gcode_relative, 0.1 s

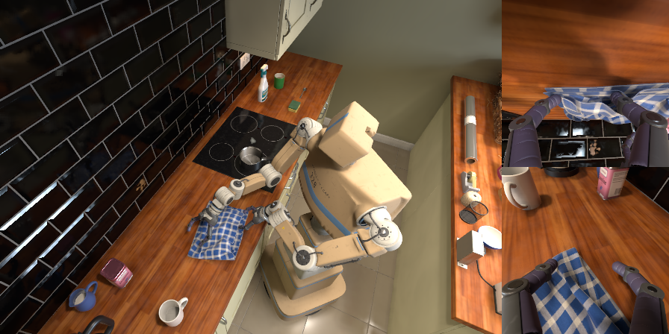R 642 -94 985, 71 29 -64, 38 -92 0, 80, tips 0 -49 146, 0 48 146. L 396 -137 926, 56 -41 -72, 58 82 -2, 72, tips 0 45 146, 0 -43 147. Camera 625 515 2165, -24 -60 -77, -94 34 3

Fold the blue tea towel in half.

T1 G91 G1 X-9.6 Y-8.7 Z3.5 A0.0 B0.0 C-0.9 S80.4
T2 G91 G1 X0.0 Y0.0 Z0.0 A0.0 B0.0 C0.0 S74.7
